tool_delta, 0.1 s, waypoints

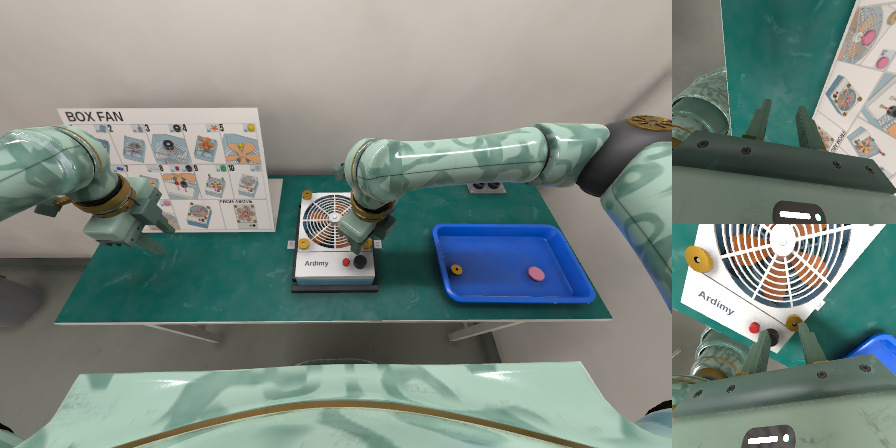R 57 444 235, 0 100 1, 66 0 75, 39. L -348 422 228, 1 100 -1, 4 0 100, 36. Base. Camera 563, 0 85 53, 100 0 0

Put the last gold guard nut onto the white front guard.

R428551518500499456500 L499500500501500501501 B500500500
